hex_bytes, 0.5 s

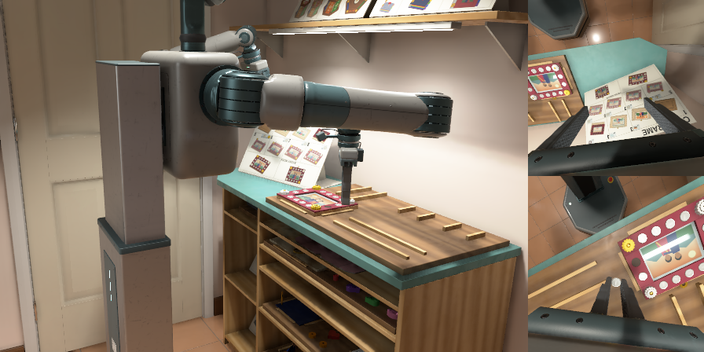R 256 448 1469, 0 100 -1, 10 1 100, 21. L 3 211 1918, 26 95 14, -49 0 87, 128. Base. Camera 524, 0 25 97, 100 -2 0

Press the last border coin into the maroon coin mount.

98C976903800800800D94801804802800800800000800800800
